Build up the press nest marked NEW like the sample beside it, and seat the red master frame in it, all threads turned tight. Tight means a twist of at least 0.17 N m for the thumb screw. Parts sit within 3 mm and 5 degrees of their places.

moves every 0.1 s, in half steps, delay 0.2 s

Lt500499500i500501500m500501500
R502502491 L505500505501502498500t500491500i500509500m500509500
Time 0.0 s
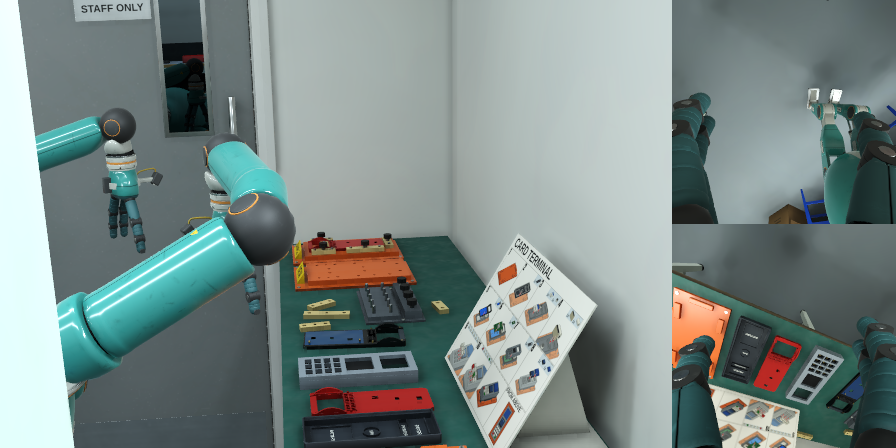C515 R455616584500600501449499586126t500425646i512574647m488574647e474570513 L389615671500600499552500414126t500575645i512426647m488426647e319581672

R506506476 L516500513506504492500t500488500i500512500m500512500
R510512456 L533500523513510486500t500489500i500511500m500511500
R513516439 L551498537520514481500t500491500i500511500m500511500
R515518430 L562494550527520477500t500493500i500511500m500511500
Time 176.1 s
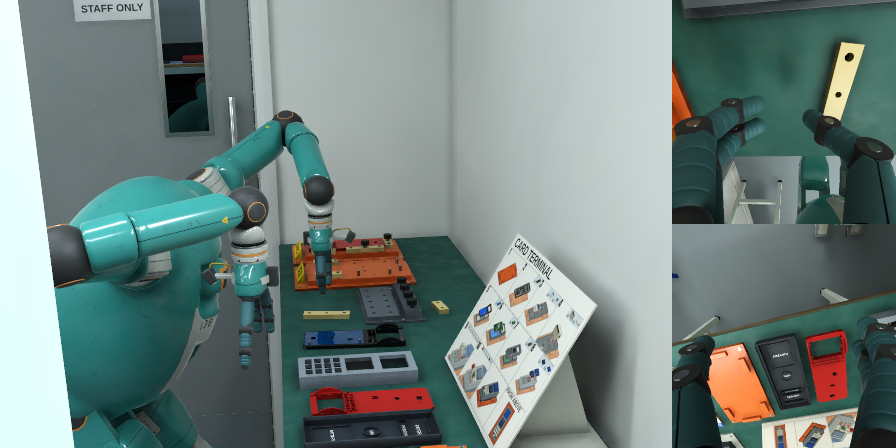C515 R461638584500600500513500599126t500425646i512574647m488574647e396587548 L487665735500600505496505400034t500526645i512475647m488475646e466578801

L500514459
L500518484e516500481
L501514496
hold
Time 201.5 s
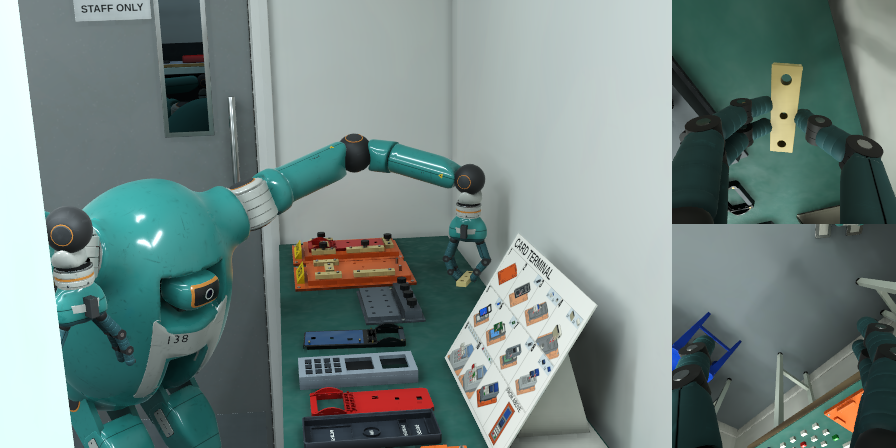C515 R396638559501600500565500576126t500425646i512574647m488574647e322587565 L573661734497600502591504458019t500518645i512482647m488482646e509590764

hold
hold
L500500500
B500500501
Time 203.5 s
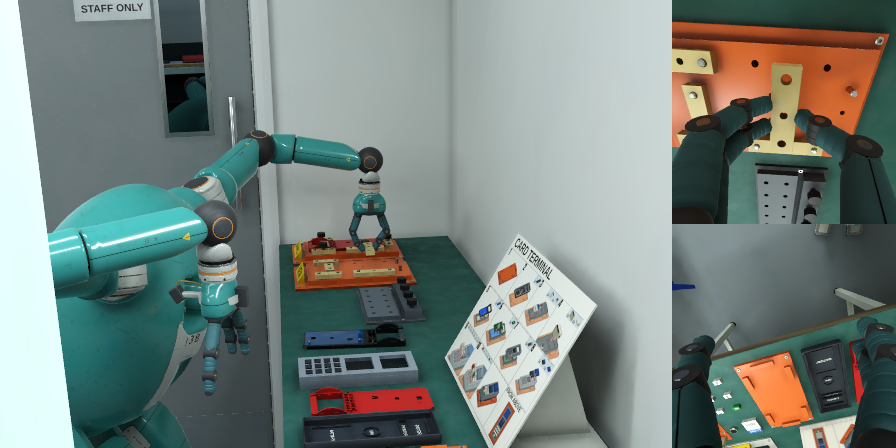C515 R452638561500600500519500598126t500425646i512574647m488574647e384587530 L516661804496600499600504508019t500518645i512482647m488482646e446590796

hold
hold
hold
L517502496
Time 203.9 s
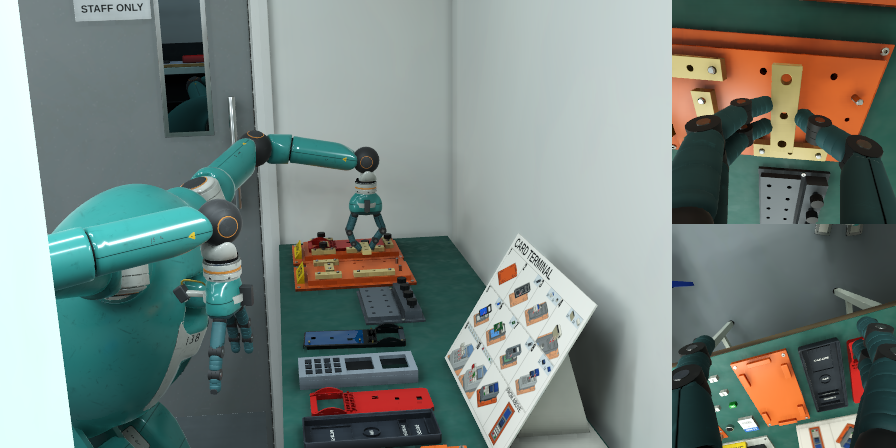C515 R453638562500600500518500598126t500425646i512574647m488574647e386587529 L515661805496600499600504509019t500518645i512482647m488482646e444590796

L537504491
L562508482500502500500
L579510478
L579510478500502500500
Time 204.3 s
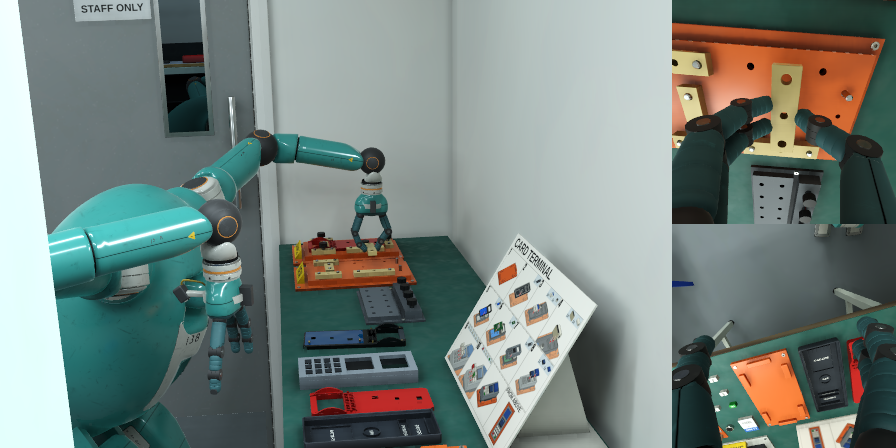C515 R453638562500600500518500598126t500425646i512574647m488574647e386587529 L522662803496600499600504509019t500518645i512483647m488482646e452589793

L565512481
L540516488
L517518496
L504512501
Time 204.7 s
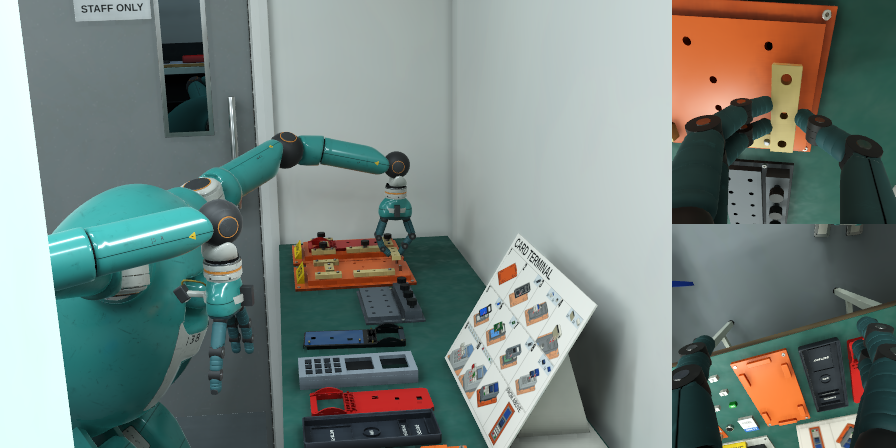C515 R453638562500600500518500598126t500425646i512574647m488574647e386587529 L535664799496600500600504508019t500518645i512483647m488482646e465590786

hold
L500500500
L500500500
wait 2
L502502501
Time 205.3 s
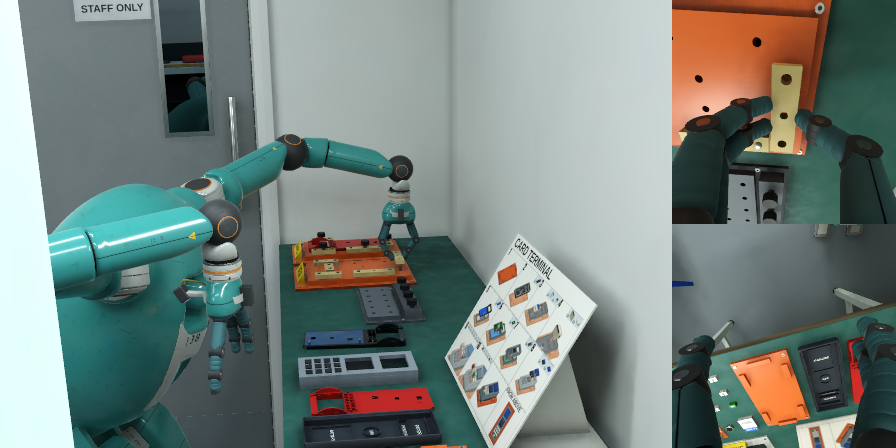C515 R453638562500600500518500598126t500425646i512574647m488574647e386587529 L537666799496600500600504508019t500518645i512483647m488482646e468591784

L503502503502500500500
L502504501
L502506500
L500506500
L500506500
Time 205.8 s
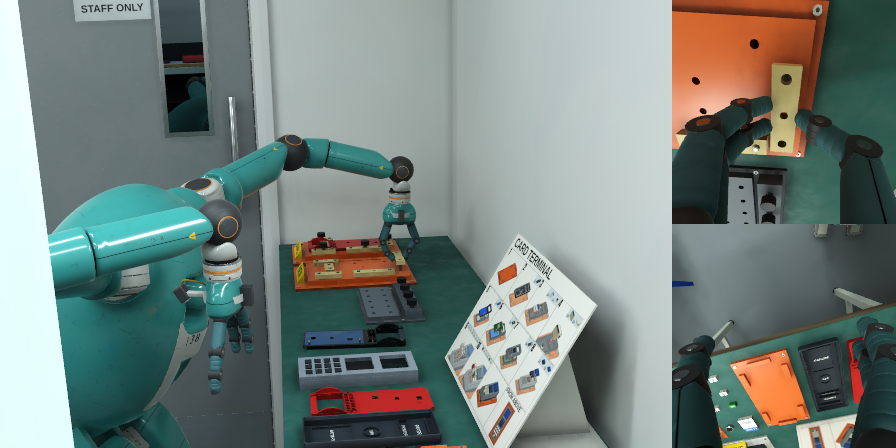C515 R453638562500600500518500598126t500425646i512574647m488574647e386587529 L537667799496600501600504508019t500518645i512483647m488482646e468592784

L500508500
L500512500
L498514500
L500514500
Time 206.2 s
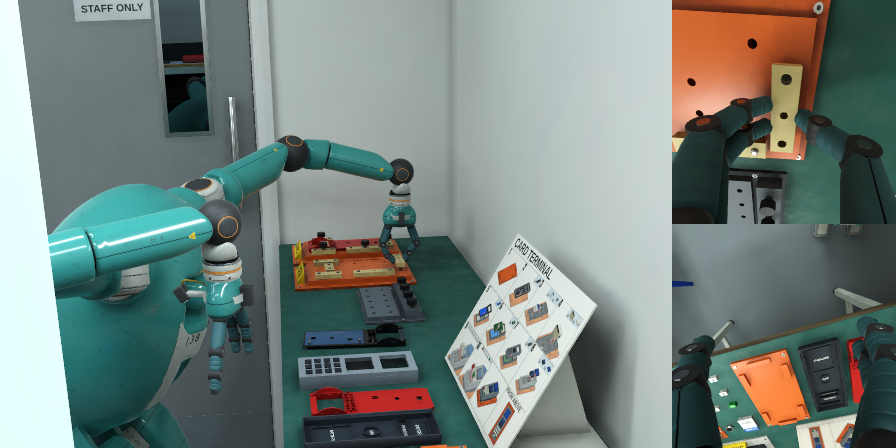C515 R453638562500600500518500598126t500425646i512574647m488574647e386587529 L537668799497600501600503508019t500518645i512483647m488482646e468592784

L500512500
L500512500
hold
L498506500500500502500
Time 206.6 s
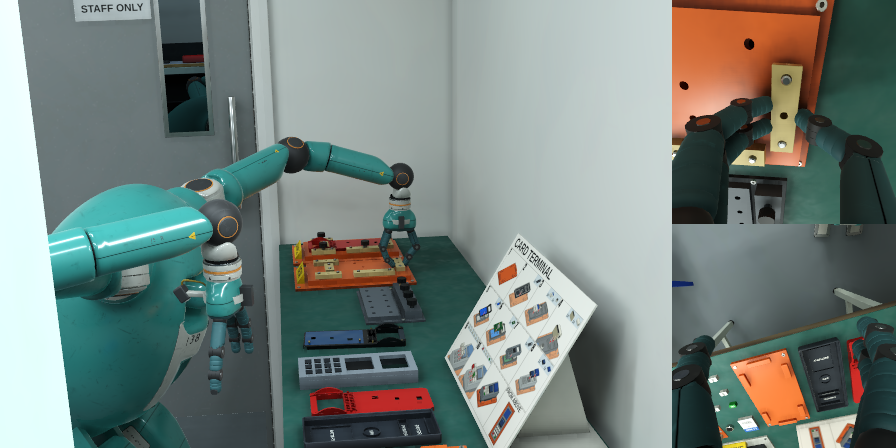C515 R453638562500600500518500598126t500425646i512574647m488574647e386587529 L537671799497600501600503508019t500518645i512483647m488482646e469593784

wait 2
L500504500t500492497i500507498m500507498
L500502500t500500501i500501500m500501500
L500500500t500502500i500499500m500499500
L500496500t500503500i500497500m500497500
L500482500t500504500i500496500m500496500
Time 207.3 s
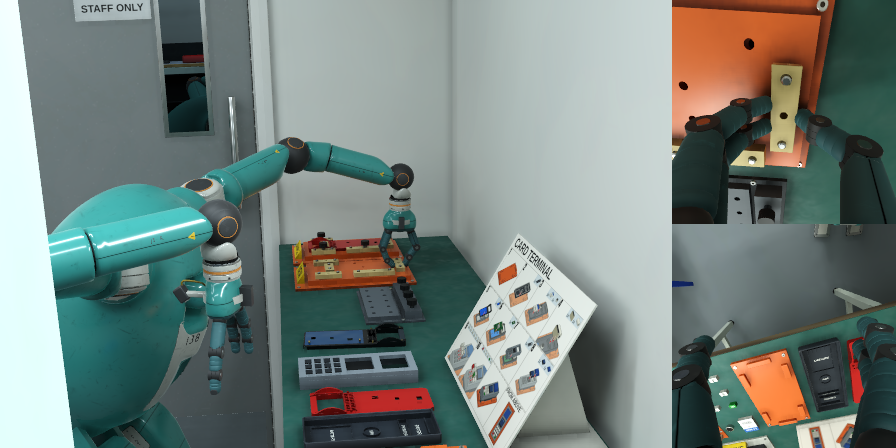C515 R453638562500600500518500598126t500425646i512574647m488574647e386587529 L537671799496600501600504508020t500518645i512482647m488482646e469593784

L500466498
L500456492t500502500m500499500e491478498
L499454480500502500500t500503500i500497500m500498500
L498470453500506498500t500503500m500498500
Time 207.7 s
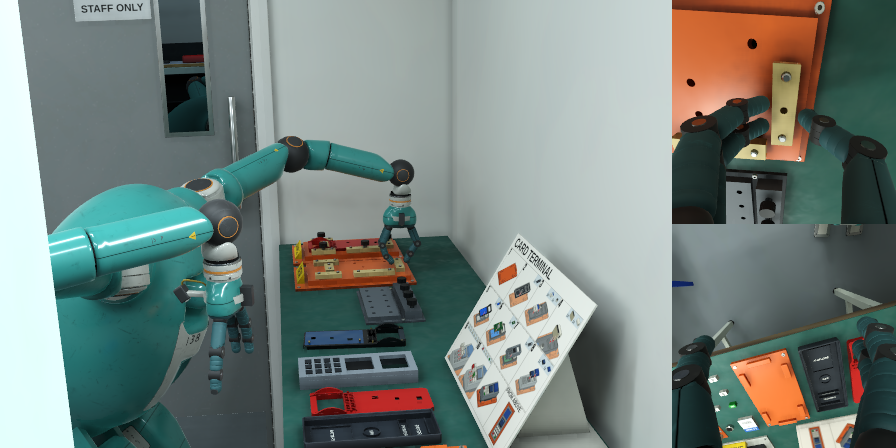C515 R453638562500600500518500598126t500425646i512574647m488574647e386587529 L537667799496600501600504508027t500522646i512478647m488478647e468592784

L498488428500510498500
L499496407500512498500m500498500
L499498397499514496500
L497500398499514496500
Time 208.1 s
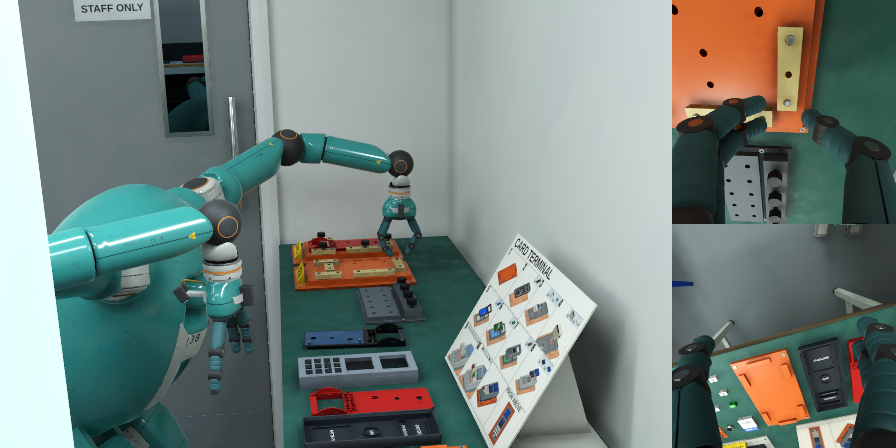C515 R453638562500600500518500598126t500425646i512574647m488574647e386587529 L537661790497600501600503504032t500525646i512476647m488476647e466588785

L496500404500512498500
L498502418498510499500e513488486
L498506436498508499500
L498512461
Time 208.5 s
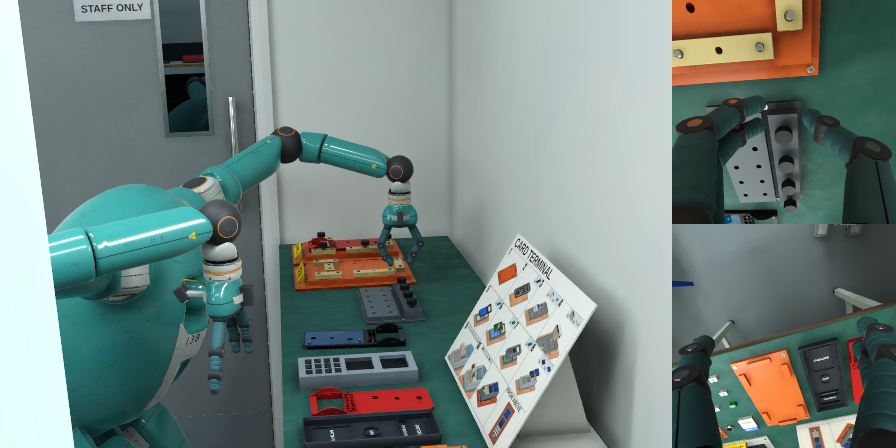C515 R453638562500600500518500598126t500425646i512574647m488574647e386587529 L536661768499600501600501494033t500526646i512475647m488475647e466587784

L499518482500502500500
L501512496
L500506500
hold
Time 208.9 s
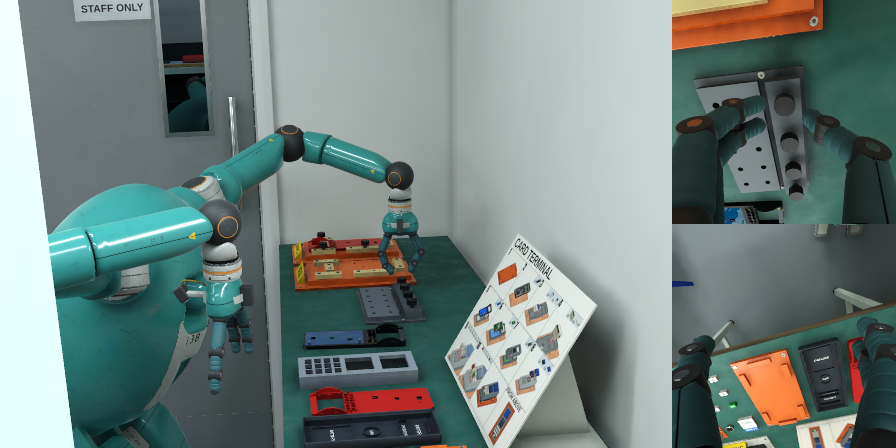C515 R453638562500600500518500598126t500425646i512574647m488574647e386587529 L536663759500600500599500490033t500526646i512475647m488475647e468585782

hold
L500512500
L502524500498500500500
L500528500
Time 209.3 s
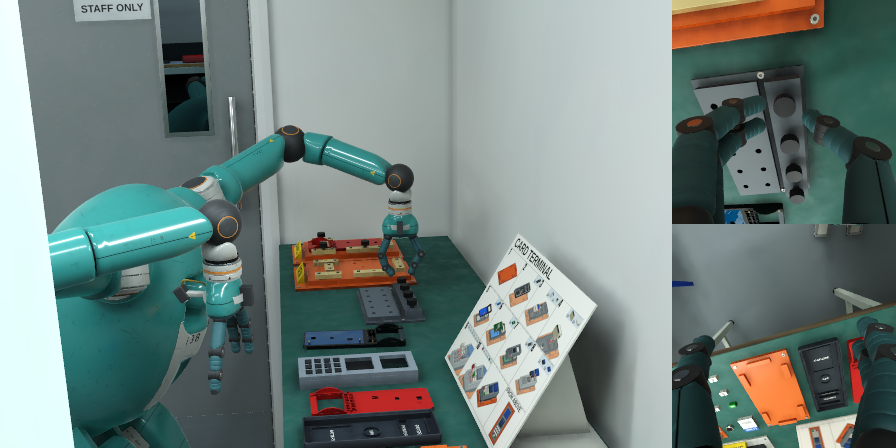C515 R453638562500600500518500598126t500425646i512574647m488574647e386587529 L536664759500600500599500490033t500526646i512475647m488475647e468586782

L500522500
L500512500
L500504500
hold
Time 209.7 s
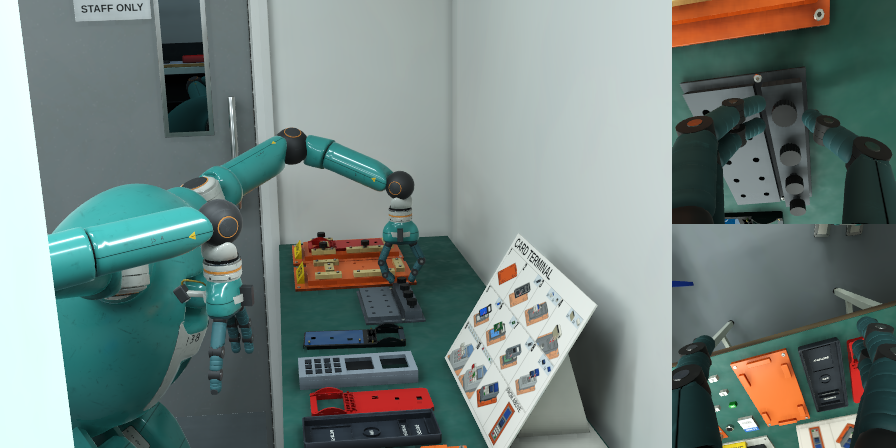C515 R453638562500600500518500598126t500425646i512574647m488574647e386587529 L536669758500600500599500490033t500526646i512475647m488475647e469587782

hold
Lt500494500i500506500m500505500
hold
Lt500494500i500506500m500505500
Lt500494500i500506500m500505500
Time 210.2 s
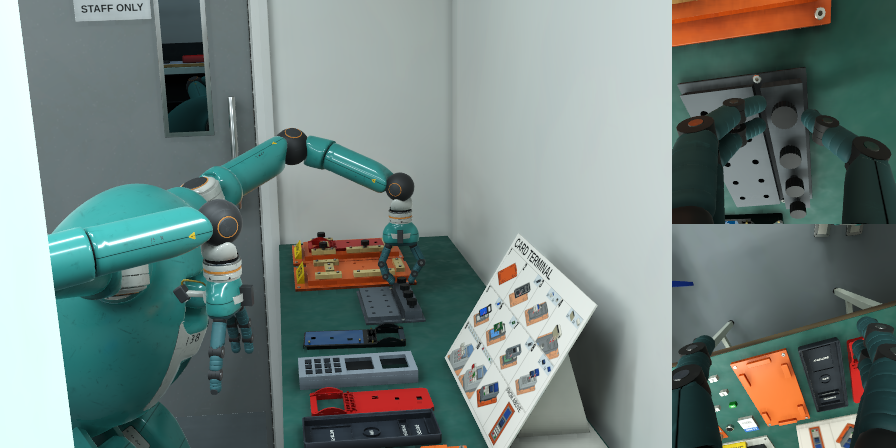C515 R453638562500600500518500598126t500425646i512574647m488574647e386587529 L536670758500600500599500490029t500523646i512477647m488477647e470587781

Lt500494500i500506500m500505500
Lt500494500i500506500m500505500
Lt500500499i500501499m500505500
Lm500505500
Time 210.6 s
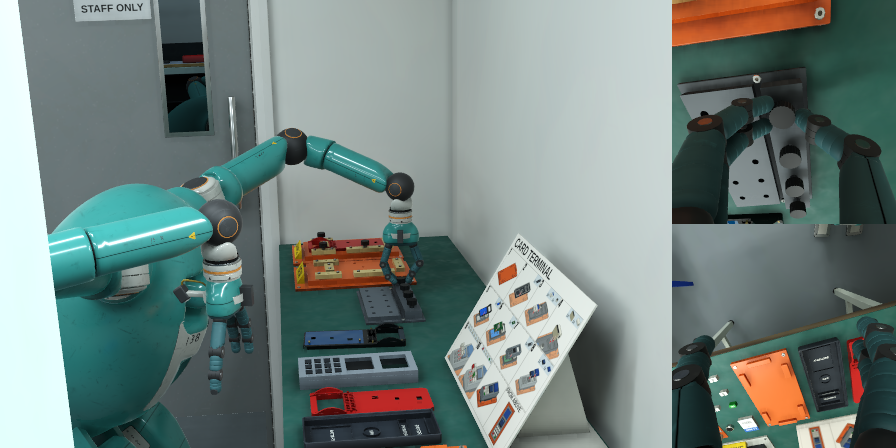C515 R453638562500600500518500598126t500425646i512574647m488574647e386587529 L536670758500600500599500490018t500518646i512483648m488483647e470587782

Lm500505500
Lt500494499i500505499m500501500
Lt500490497i500507498m500502498
Lt500488497i500508498m500504498
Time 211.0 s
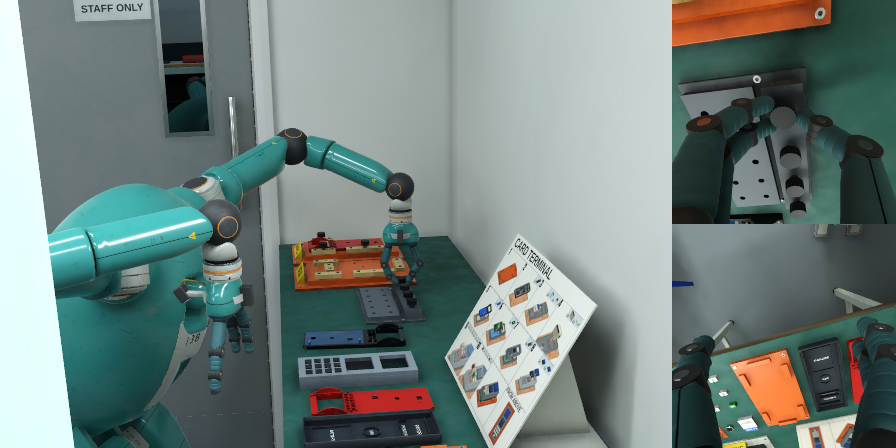C515 R453638562500600500518500598126t500425646i512574647m488574647e386587529 L536670758500600500599500490017t500519646i512483647m488486647e469587782

L500492500t500490497
L500474500m500506498
L499452502502496500500i500509497
L498436507502488500500
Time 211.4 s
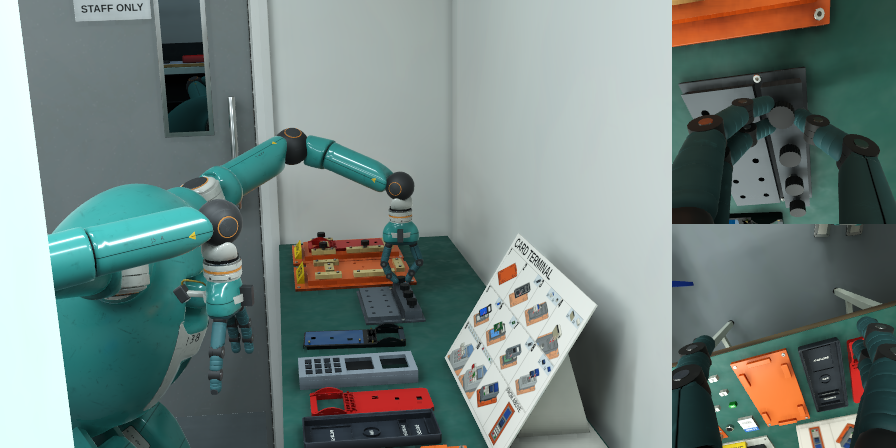C515 R453638562500600500518500598126t500425646i512574647m488574647e386587529 L536667759500600499599500490015t500516646i512483647m488485647e469587782

L494444510500478500500
L491470515500468500500t500491496i500510497m500507497
L488492518500456502500t500490496
L485500522500446502500
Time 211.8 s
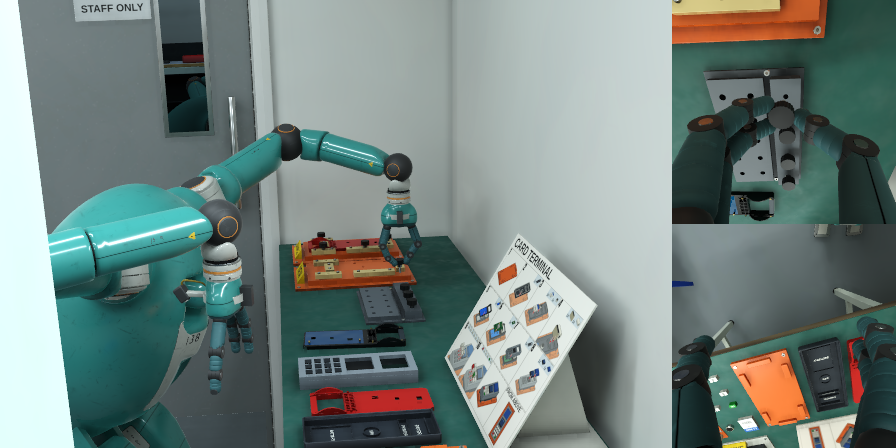C515 R453638562500600500518500598126t500425646i512574647m488574647e386587529 L535657760500600500600500502015t500516646i512483647m488486647e466585783

L484500527500440500500e482496511
L484500527500438500500
L484498525498436500500t500489496
L484500527499436502500
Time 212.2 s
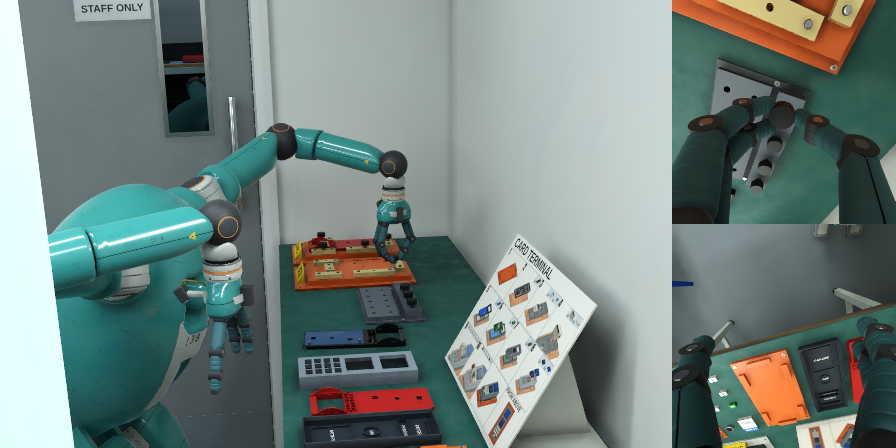C515 R453638562500600500518500598126t500425646i512574647m488574647e386587529 L532657765500600500591500542015t500516646i512484647m488486646e463585786

L484500527499436502500
L484500527500436500500i500511496m500507497
L482500527500436500500
L482500527500436500500t500488495
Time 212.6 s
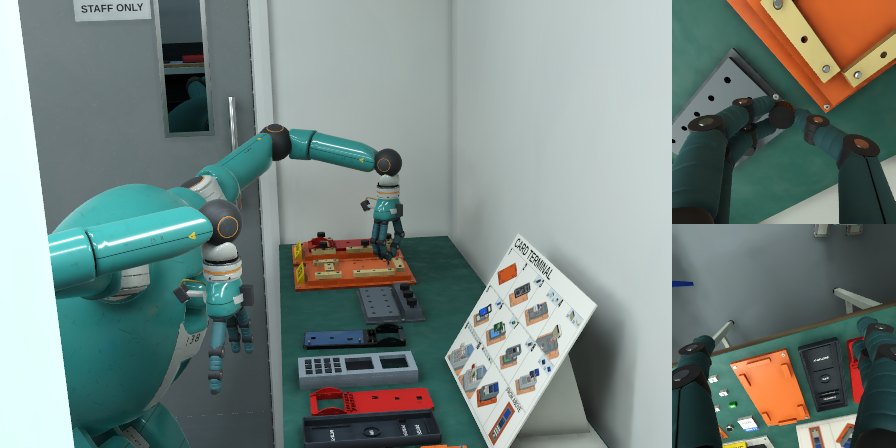C515 R453638562500600500518500598126t500425646i512574647m488574647e386587529 L528657771499600499561502579015t500516646i512483647m488486646e459585788

L482500527498436500500
L482500527498436500500
L484498527500436500500
L484498527500436500500
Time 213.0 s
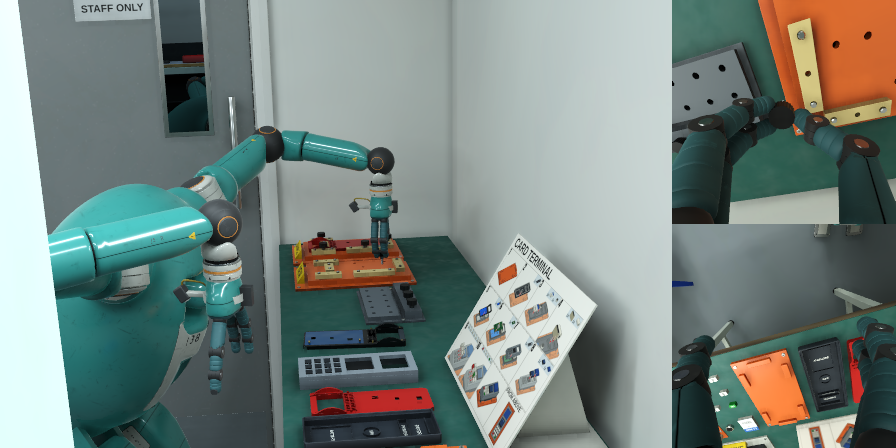C515 R453638562500600500518500598126t500425646i512574647m488574647e386587529 L524657777500600498518502598014t500516646i512484647m488486646e453587792

L484500525498440500500
L485502522498446500500
L488504518500456500500
L491508515500464500500
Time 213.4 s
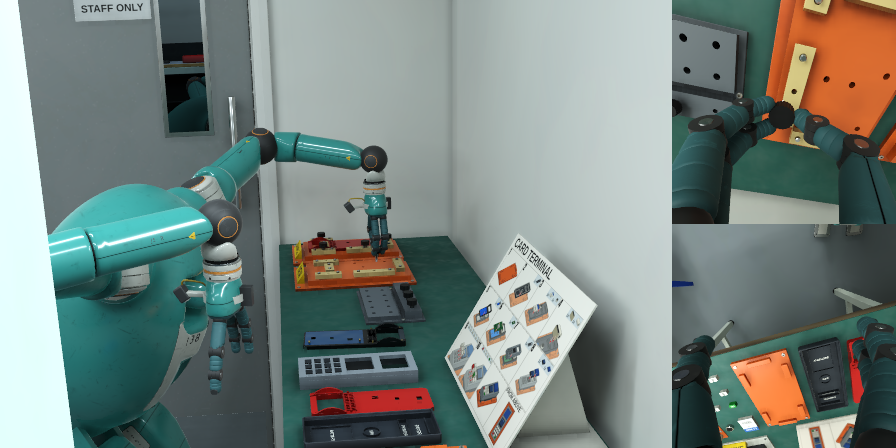C515 R453638562500600500518500598126t500425646i512574647m488574647e386587529 L521657782500600497472503596014t500516646i512484647m488486646e448588794

L494514510500476500500
L497522505500488500500
L499520502500496500500
L500510500
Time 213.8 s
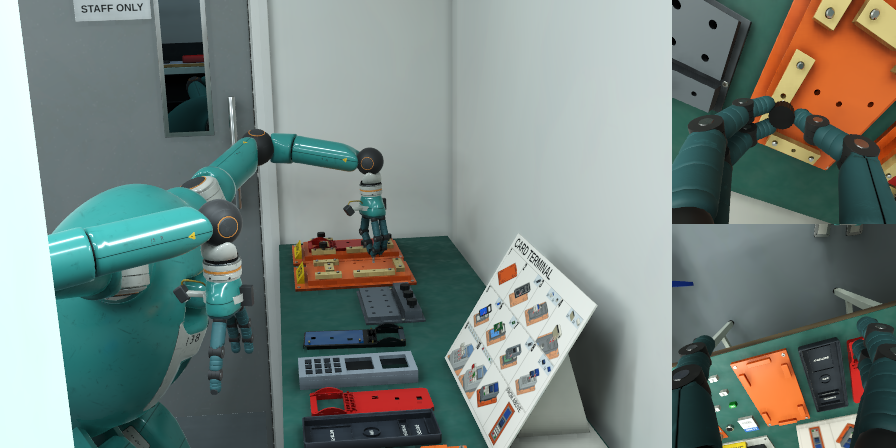C515 R453638562500600500518500598126t500425646i512574647m488574647e386587529 L519660785501600497450503587014t500516646i512484647m488486646e446589795

hold
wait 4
L500502498
L501502498
hold
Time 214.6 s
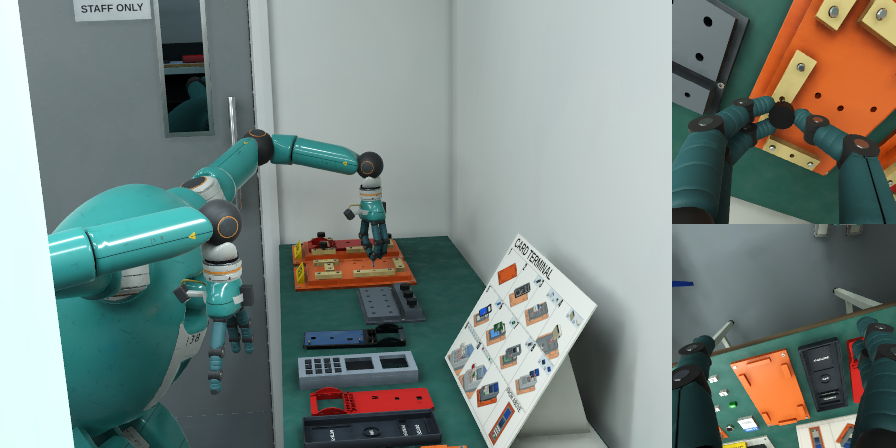C515 R453638562500600500518500598126t500425646i512574647m488574647e386587529 L519661785501600497450503587014t500516646i512484647m488486646e446589795

hold
hold
L500506502498500499500
L500512502495500497500
L500512502
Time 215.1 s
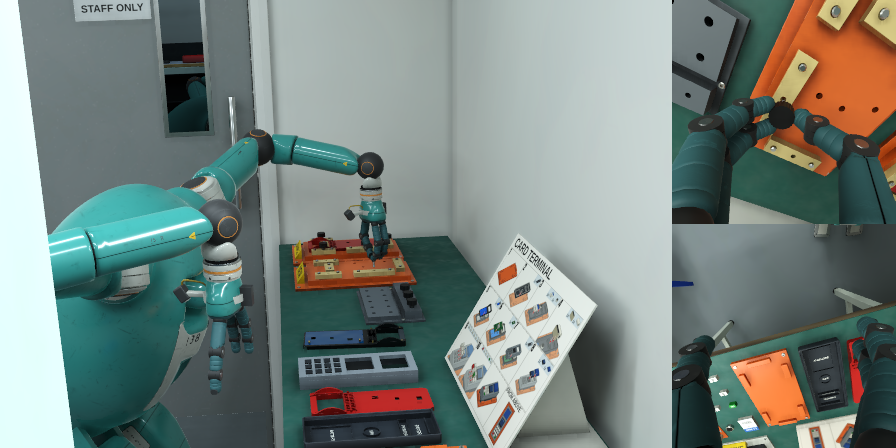C515 R453638562500600500518500598126t500425646i512574647m488574647e386587529 L519661785501600497450503587014t500516646i512484647m488486646e446589795

L500510500
L500510500
L500512500
L500514500
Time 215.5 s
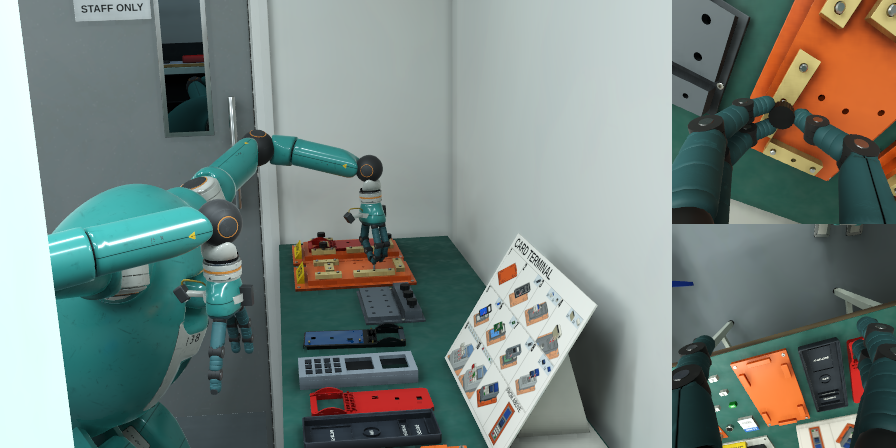C515 R453638562500600500518500598126t500425646i512574647m488574647e386587529 L520664785502600495450505586014t500516646i512484647m488486646e446590795

L500514500
L500512498504500501500
L501508498509508504500
L501506498509548504500
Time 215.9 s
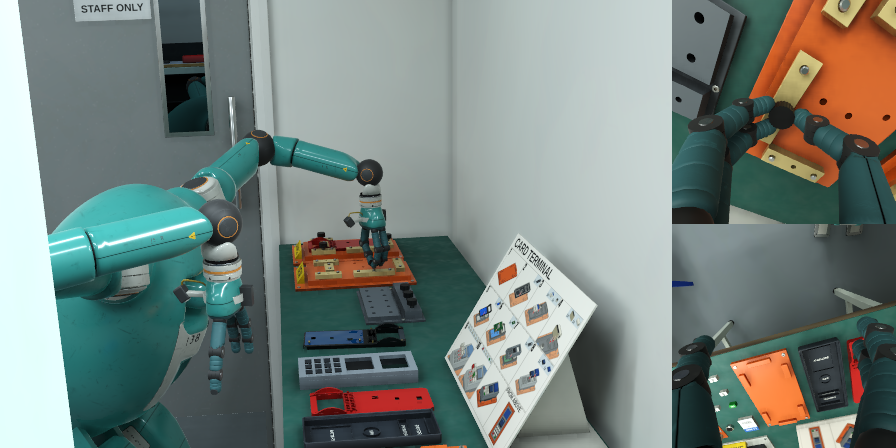C515 R453638562500600500518500598126t500425646i512574647m488574647e386587529 L519667785502600495450505586014t500516646i512484647m488486646e446590795

L502506500504592501500
L502506501500614500500
L502506501500618502500
L502506500502618501500
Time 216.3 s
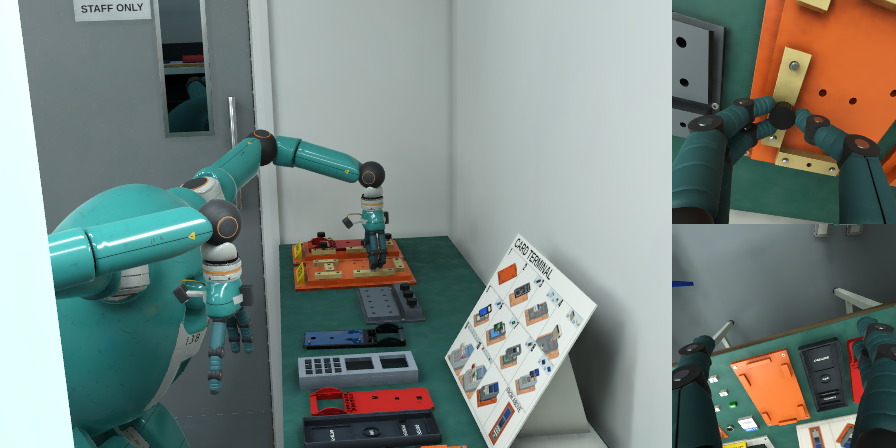C515 R453638562500600500518500598126t500425646i512574647m488574647e386587529 L520667785501600500482500598014t500517646i512484647m488487645e448590795

L502506500502620500500
L502506500500620500500
L502506500500618500500
L502506500502618500500
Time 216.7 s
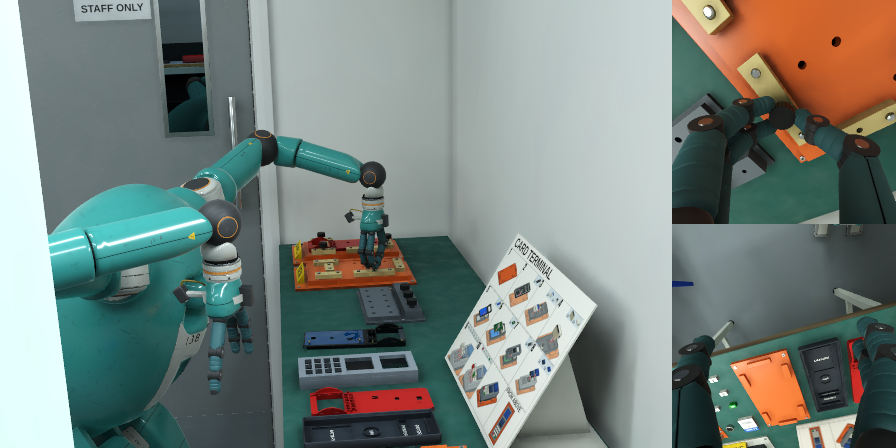C515 R453638562500600500518499598126t500425646i512574647m488574647e386587529 L520667784500600500564500577014t500516645i512484647m488486645e449590794

L502506500502618500500
L502506500500620500500
L502506500500620500500
L502506500500618500500
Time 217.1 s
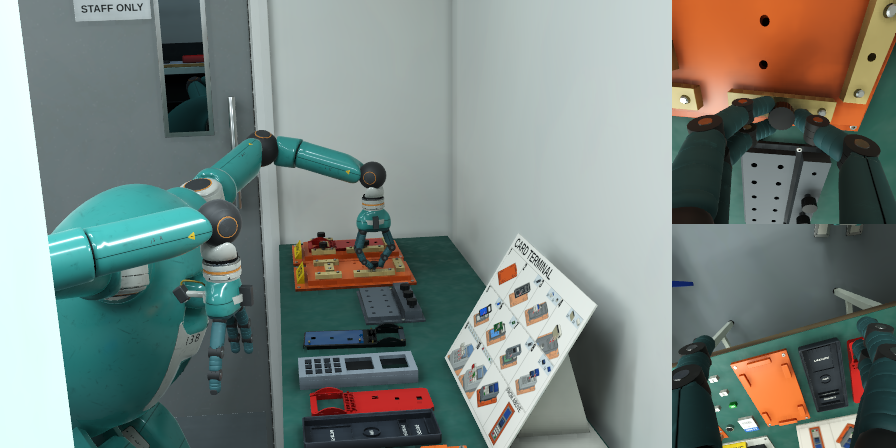C515 R453638562500600500518499598126t500425646i512574647m488574647e386587529 L520667784500600500600500501014t500516645i512484647m488486646e449590794

L502506500500618500500
L502506500500620498500
L502506500500612498500
L502506500500570498500
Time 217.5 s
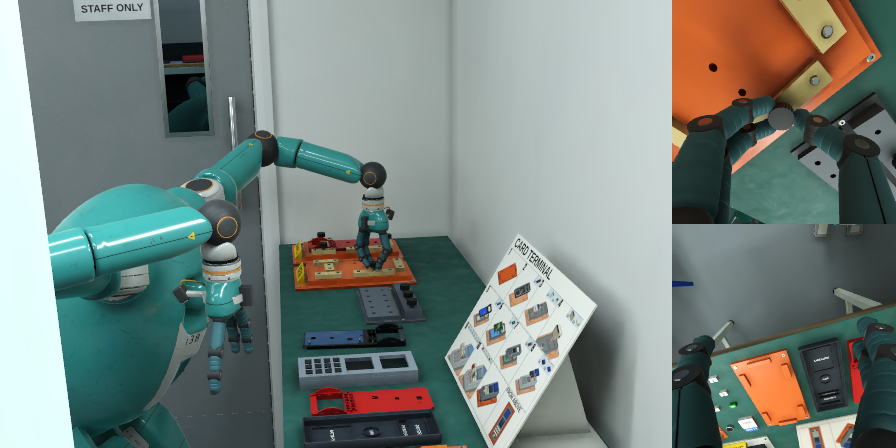C515 R453638562500600500518499598126t500425646i512574647m488574647e386587529 L520667784499600500565501424014t500516645i512484647m488486646e449590794

L502506500500526500500
L504506499500506500500
hold
L504504499t500492497i500508497m500506498
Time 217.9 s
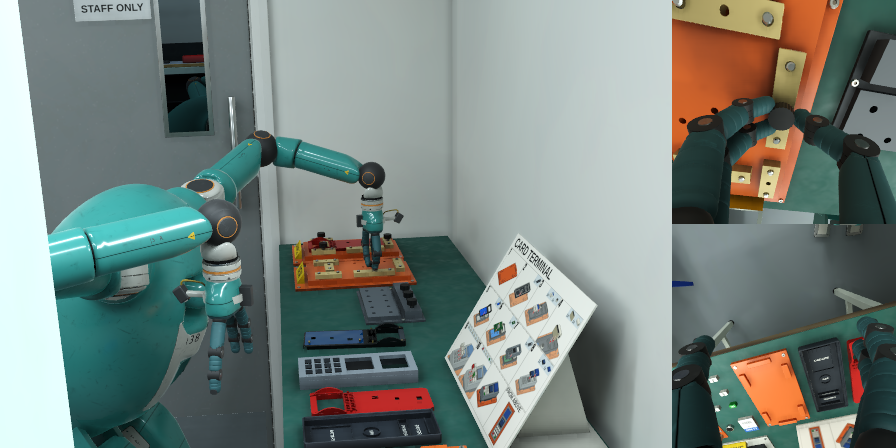C515 R453638562500600500518500598126t500425646i512574647m488574647e386587529 L519667784500600500518500402014t500516645i512484647m488486646e449590795

L502504500t500497499i500503499m500502499
L502502501t500501500i500499500m500499500
L499498504t500502500i500498500m500498500
L497496511t500503500i500497500m500497500
L494496533506500500500t500504500i500496500m500495500
L488496549511500501500t500507500i500493500m500492501
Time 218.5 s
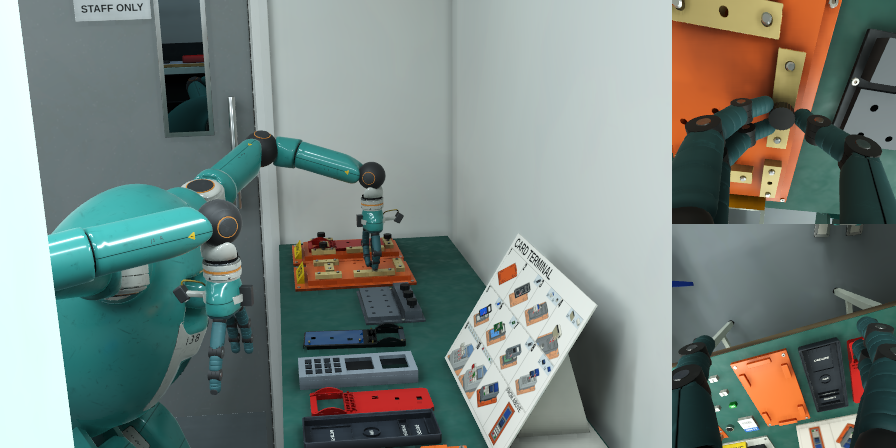C515 R453638562500600500518500598126t500425646i512574647m488574647e386587529 L519667784500600500518500402017t500518646i512482647m488485646e448590795

L474498542509500502500t500502498m500493501
L460502529m500495501
L460504522t500487497
L472502520t500485497m500498500
